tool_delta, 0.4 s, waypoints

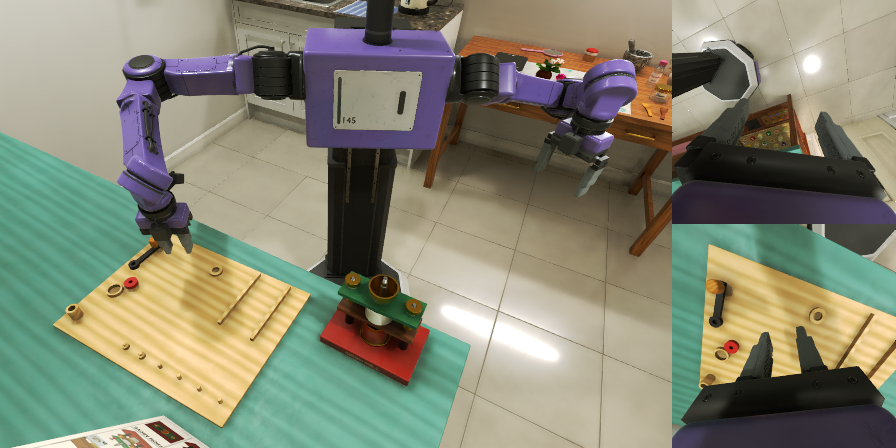R -347 647 596, 0 99 12, 100 0 5, 35. L 510 502 685, 0 100 0, 50 0 -87, 94. Base. Camera 1553, 1 69 72, 100 -2 0

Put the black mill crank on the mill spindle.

R541384545496488561500 B500500500
